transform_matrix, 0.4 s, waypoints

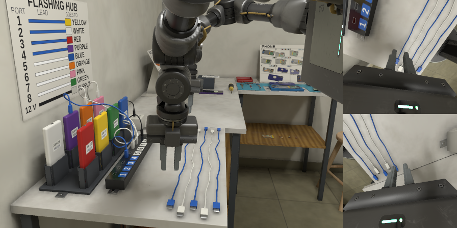R 490 -343 89, 5 4 -100, 97 -23 4, 19. L 495 119 79, 6 -19 -98, -99 -16 -3, 19. Base. Camera 416 777 394, 11 -95 -28, -99 -11 0
right matrix: 0.224 0.973 0.051 0.490 0.973 -0.226 0.038 -0.343 0.048 0.041 -0.998 0.089; gripper: 0.019
left matrix: 0.151 -0.986 0.064 0.495 -0.969 -0.161 -0.185 0.119 0.193 -0.034 -0.981 0.079; gripper: 0.019
base: 0.000 0.000 0.000

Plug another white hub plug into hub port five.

right matrix: 0.072 0.997 -0.018 0.445 0.929 -0.074 -0.363 -0.341 -0.363 0.009 -0.932 0.060
left matrix: 0.019 -1.000 0.018 0.471 -0.967 -0.014 0.256 0.168 -0.255 -0.022 -0.967 0.062
